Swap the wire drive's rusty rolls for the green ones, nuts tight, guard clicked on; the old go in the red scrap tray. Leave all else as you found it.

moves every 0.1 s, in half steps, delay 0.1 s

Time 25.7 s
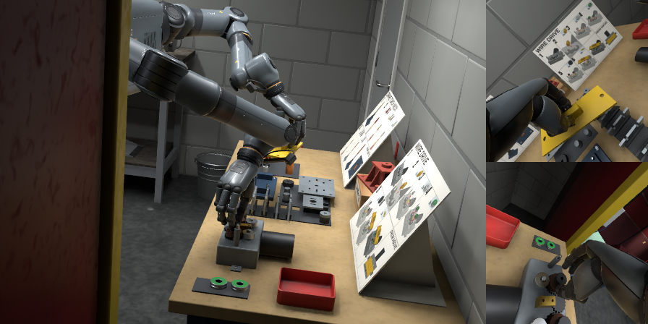C517 R510642601494599490452488413032t517522623i526571624m506571624r487540567e465558579 L543618693500600500406500535007t517466623i524442625m506443624r486457556e493549786

R506500495500614500500e517506523
R506500492501612498500
R503502492501614498500
R502504494500614500500
R501506496500614500500
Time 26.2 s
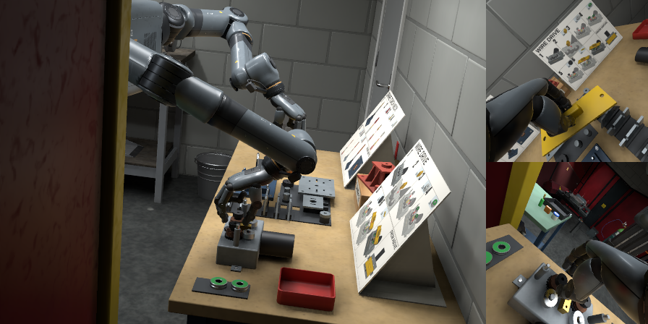C517 R511642600488599501401488509032t517522623i526571624m506571624r487540567e468561583 L543618693500600500406500535007t517466623i524442625m506443624r486457556e493549786

R499510494500608500500
R499514494500592500500
R501516496498568499500
R501512498500536497500
R502506501501514498500
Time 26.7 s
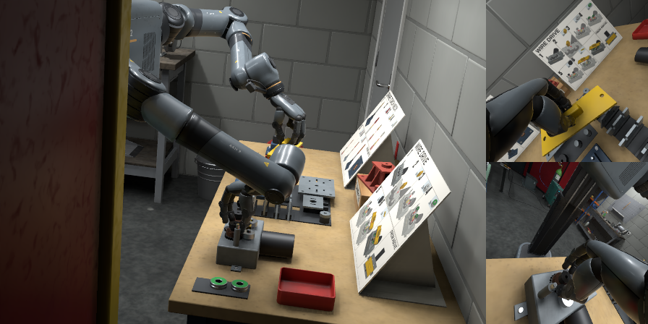C517 R511645600492599508437489577032t517522623i526571624m506571624r487540567e456568573 L543618693500600500406500535007t517466623i524442625m506443624r486457556e493549786

hold
hold
hold
Ri500501500
R498500499500498500500t500505500i500497500m500495500
